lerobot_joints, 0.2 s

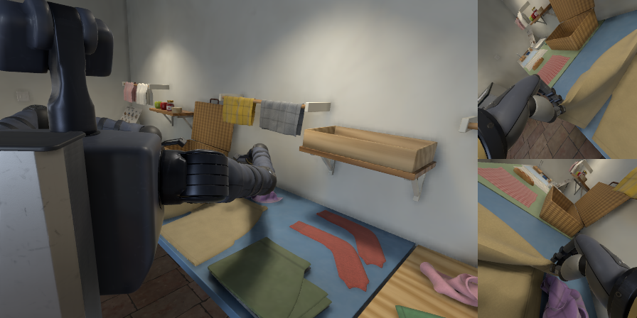R joints 64 38 -37 41 81 -52 -41, 756 -412 122, 24 10 -97, 89 37 26, 2, tips 15 35 125, 21 52 126, 3 51 126, -13 47 122, -28 49 109. L joints 100 6 -97 100 52 -91 103, 537 -68 208, 17 1 -98, -98 -12 -17, 0, tips 18 -35 124, 22 -49 125, 6 -49 125, -13 -47 122, -28 -49 109. Torso joints 668. Base. Camera -446 -213 556, 95 -16 -27, -15 -99 5
{"right_j1.pos": 64.0, "right_j2.pos": 38.1, "right_j3.pos": -37.4, "right_j4.pos": 40.9, "right_j5.pos": 80.8, "right_j6.pos": -52.2, "right_j7.pos": -40.6, "right_grip.pos": 2, "right_thumb_x.pos": 15.3, "right_thumb_y.pos": 34.8, "right_thumb_z.pos": 124.9, "right_index_x.pos": 21.3, "right_index_y.pos": 52.1, "right_index_z.pos": 126.2, "right_middle_x.pos": 2.6, "right_middle_y.pos": 51.4, "right_middle_z.pos": 126.3, "right_ring_x.pos": -12.7, "right_ring_y.pos": 47.1, "right_ring_z.pos": 121.8, "right_little_x.pos": -27.6, "right_little_y.pos": 48.7, "right_little_z.pos": 108.7, "left_j1.pos": 99.9, "left_j2.pos": 6.1, "left_j3.pos": -97.5, "left_j4.pos": 100.3, "left_j5.pos": 52.4, "left_j6.pos": -91.4, "left_j7.pos": 103.0, "left_grip.pos": 0, "left_thumb_x.pos": 17.7, "left_thumb_y.pos": -34.9, "left_thumb_z.pos": 124.4, "left_index_x.pos": 21.7, "left_index_y.pos": -49.5, "left_index_z.pos": 125.4, "left_middle_x.pos": 6.1, "left_middle_y.pos": -49.1, "left_middle_z.pos": 124.8, "left_ring_x.pos": -12.5, "left_ring_y.pos": -47.0, "left_ring_z.pos": 122.0, "left_little_x.pos": -27.6, "left_little_y.pos": -49.1, "left_little_z.pos": 109.2, "t1.pos": 667.5, "forward.pos": 0.0, "left.pos": 0.0, "turn_left.pos": 0.0}

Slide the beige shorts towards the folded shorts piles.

{"right_j1.pos": 66.5, "right_j2.pos": 35.5, "right_j3.pos": -37.4, "right_j4.pos": 35.8, "right_j5.pos": 80.8, "right_j6.pos": -52.2, "right_j7.pos": -43.3, "right_grip.pos": 0, "right_thumb_x.pos": 19.9, "right_thumb_y.pos": 71.1, "right_thumb_z.pos": 107.8, "right_index_x.pos": 19.1, "right_index_y.pos": 29.0, "right_index_z.pos": 115.2, "right_middle_x.pos": 4.5, "right_middle_y.pos": 40.5, "right_middle_z.pos": 119.7, "right_ring_x.pos": -12.5, "right_ring_y.pos": 47.3, "right_ring_z.pos": 121.6, "right_little_x.pos": -27.6, "right_little_y.pos": 48.6, "right_little_z.pos": 108.7, "left_j1.pos": 99.7, "left_j2.pos": 6.5, "left_j3.pos": -97.5, "left_j4.pos": 99.3, "left_j5.pos": 52.4, "left_j6.pos": -90.9, "left_j7.pos": 102.1, "left_grip.pos": 0, "left_thumb_x.pos": 19.8, "left_thumb_y.pos": -69.8, "left_thumb_z.pos": 107.5, "left_index_x.pos": 18.3, "left_index_y.pos": -28.6, "left_index_z.pos": 115.1, "left_middle_x.pos": 5.0, "left_middle_y.pos": -40.4, "left_middle_z.pos": 119.8, "left_ring_x.pos": -12.5, "left_ring_y.pos": -47.3, "left_ring_z.pos": 121.9, "left_little_x.pos": -27.5, "left_little_y.pos": -49.3, "left_little_z.pos": 109.2, "t1.pos": 667.6, "forward.pos": -5.8, "left.pos": 0.0, "turn_left.pos": -0.2}
